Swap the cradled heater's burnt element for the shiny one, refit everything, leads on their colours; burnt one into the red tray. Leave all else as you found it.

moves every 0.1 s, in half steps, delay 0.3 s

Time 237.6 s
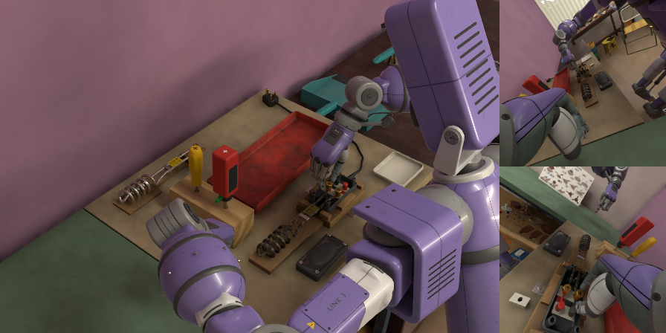C540 R552756543501600501420501440010t510530624i515567626m506543574r490540566e640706574 L490737457500600500451500413000t521456580i517454624m506456575r490460566e512693375

R502502499501548502500
R499502503501518502500t500499500i500499500
R499502503500504500500t497500500
hold
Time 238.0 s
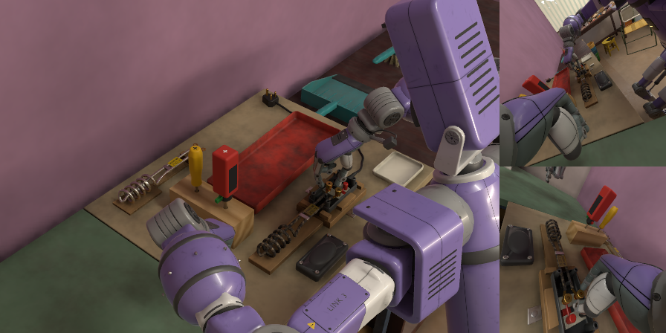C540 R552755542501600500400501494011t517529624i515567626m506543574r490540566e646705574 L490736457500600500451500413000t521456580i517454624m506456575r490460566e512693375

hold
R500502500500498500500t499503500i500498500
R500502500500496500500t500505500i500496500
R500502500499492498500t500505500
R500502500499486498500t500505500i501496500
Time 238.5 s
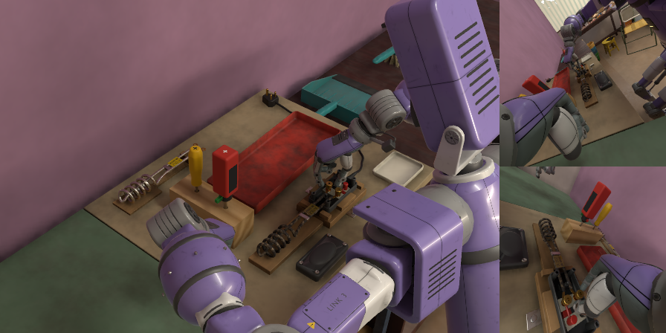C540 R552756542500600500400500497011t515529624i515566626m506543574r490540566e646705574 L490736457500600500451500413000t521456580i517454624m506456575r490460566e512693375

R500500500500474500500t500505500i501496500
R500500500500462500500t500501500i501496500e501486502
R500500500500442500500t500505498i500495498m500500499
R500500500500424500500t500510496i501489496m500500497r500500497
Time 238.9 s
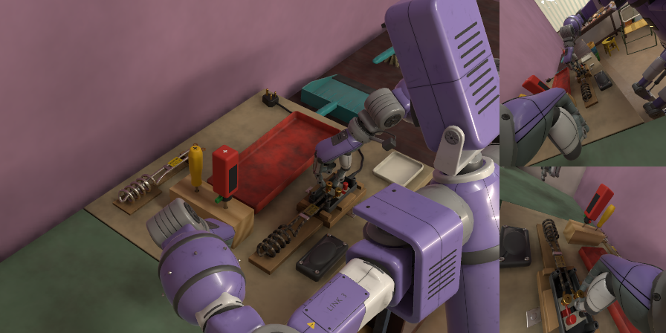C540 R552756542500600500400500491004t515534625i515562626m506543574r490540566e646705574 L490736457500600500451500413000t521456580i517454624m506456575r490460566e512693375

R500500500500410500500t501515494i502484493
R499500498498400501500t501514495m500500497r500500497
R499500496498394501500t501510497i502485495m500500497r500500497
R504500495500392500500t501511496i503484495m500500497
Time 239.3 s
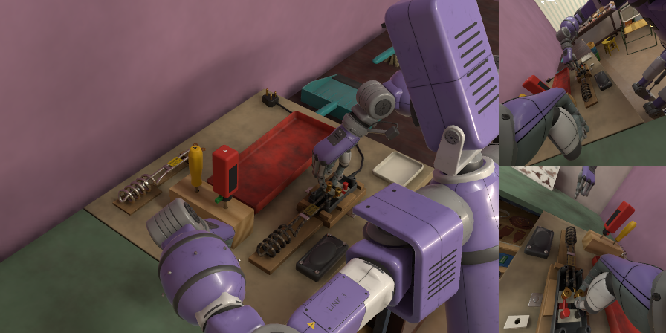C540 R552756542501600500412501452002t516536624i515562626m506544573r490540565e644704574 L490736457500600500451500413000t521456580i517454624m506456575r490460566e512693375

R504502495500388500500m500500497r500500497e403504489
R501500497500388500500t499511496i502486495m500500497r500500497
R502500499500414500500t499513496i502485495m500500497
R500500500500458500500t499515495i502485495m500500497r500501497
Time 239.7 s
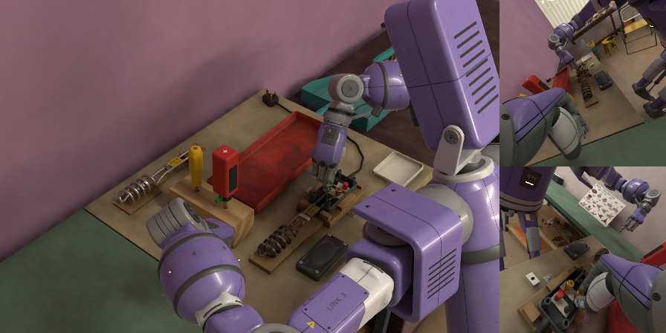C540 R552756542500600500469500405001t516536624i515561625m507544569r490540561e629708573 L490736457500600500451500413000t521456580i517454624m506456575r490460566e512693375

R500498500m500500497
Rm500500497
R500496500t499514495m500501498r500501499
R500492500
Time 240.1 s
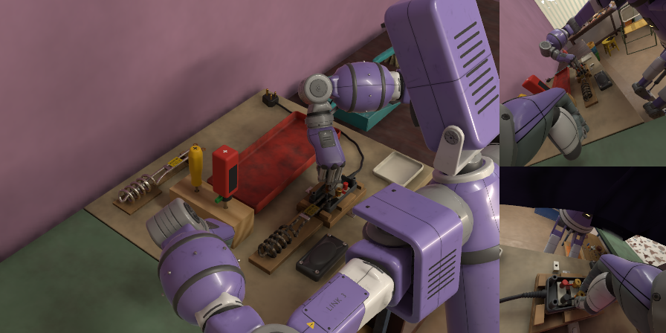C540 R552756542500600499528499404001t517536624i516560625m507544566r490541558e613708570 L490736457500600500451500413000t521456580i517454624m506456575r490460566e512693375

hold
R500496500
hold
hold
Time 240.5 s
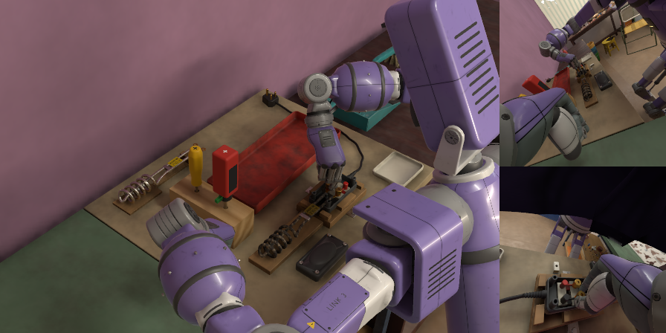C540 R552755542501600499528499404002t517536624i515560625m507545563r490542556e613708570 L490736457500600500451500413000t521456580i517454624m506456575r490460566e512693375

R500502500
R500504500
R500504500
R500504500
hold
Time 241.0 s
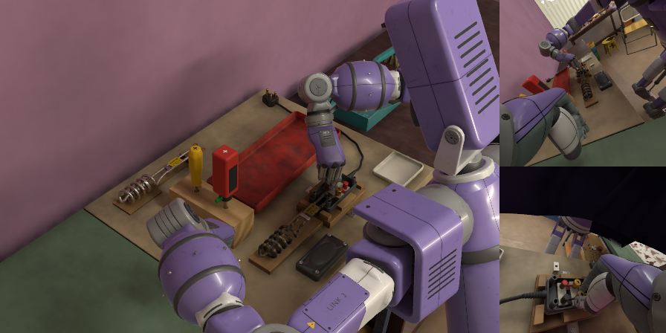C540 R552755542500600500528499404002t516536624i515560625m507545563r490542556e613708570 L490736457500600500451500413000t521456580i517454624m506456575r490460566e512693375

hold
hold
R500500500500514500500t499507498i502492498e515494504
R500500500500534500500t500501500i500499500
R501500502502560499500t500499500i500501500
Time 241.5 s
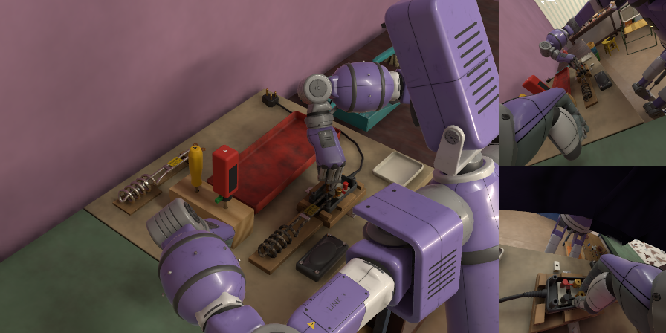C540 R552756542500600499528499404002t517536624i515560625m507545563r490542556e613708570 L490736457500600500451500413000t521456580i517454624m506456575r490460566e512693375

R501500502502580499500t500499500i499501500e575502514
R501500502500588500500t501498500i500502500
R500500500500588500500t501497500i500502500e579488509
R500500500500590500500i500502499
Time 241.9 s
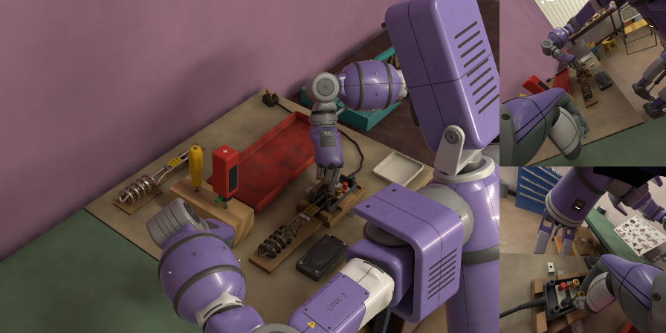C540 R552756542501600500504500400004t516534624i516562626m507545563r490542556e619708572 L490736457500600500451500413000t521456580i517454624m506456575r490460566e512692375

R501500502500588500500
R501500502500590500500
R501500502500590500500t500499500
R502500499500588500500
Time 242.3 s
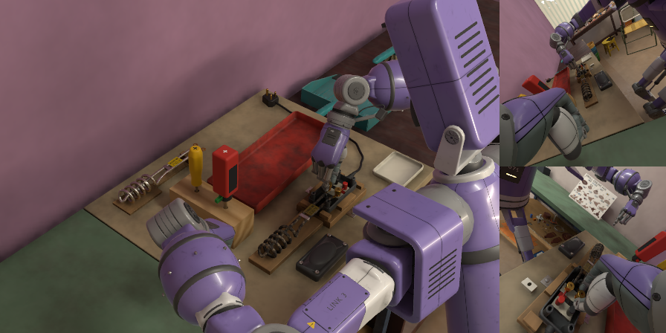C540 R552756542501600500442501419007t517532624i515564626m507545563r490542556e636706574 L490737457500600500451500413000t521456580i517454624m506456575r490460566e512693375

R502500499500584500500t499498500i500499500m500499505r500499504e515516497
R500500500498558501500m500499507r500499505
R498500501499524503500m500498505r500499505
Rt499499500m499500505r500499505
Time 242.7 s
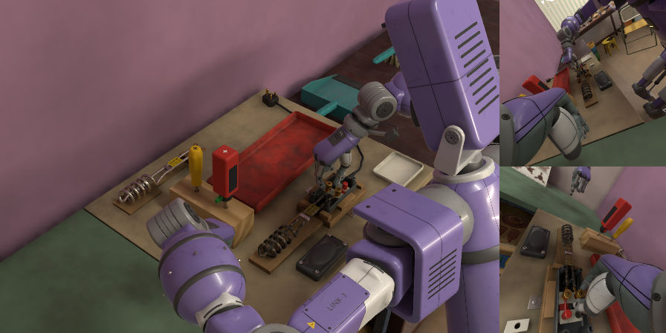C540 R552756542501600500404501472009t517531624i515565625m507545563r490542556e645703574 L490736457500600500451500413000t521456580i517454624m506456575r490460566e512693375

Rm499499503r500499504
Rt499501500m499501505r500499504
Rt499505500i500497500
R499500503500496500500
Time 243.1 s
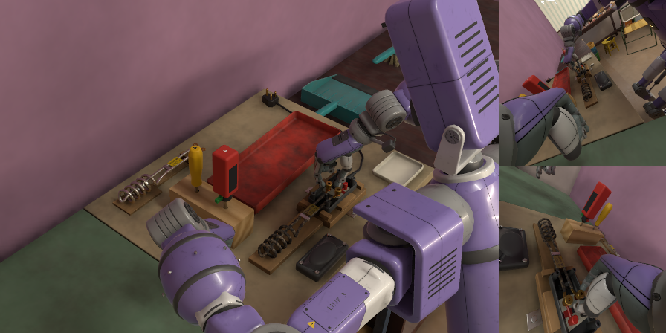C540 R552756542500600500400500497009t516530624i515564625m507543569r490541562e646706573 L490736457500600500451500413000t521456580i517454624m506456575r490460566e512692375

R499500503500492500500t500504500i500496500m500500501
R500500500500488500500t500504500i499501500
R500500500500478500500t500504500i500501500
R500500500500466500500t500500499i500499500
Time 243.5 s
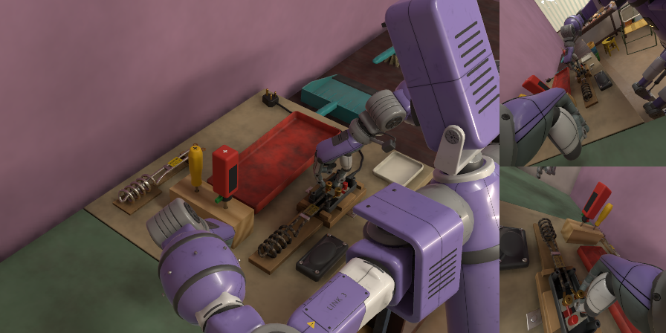C540 R552756542500600500400500496005t515533624i515563625m506544574r490540566e646706573 L490736457500600500451500413000t521456580i517454624m506456575r490460566e512692375

R500500500500444500500t501505498i501492498m500500499r500501499
R500500500500424500500t501511496i502486496m500500497r500500497
R498500501500410500500t502514495i503484494
R499500498500398500500t501514495i503485495m500500497r500500497
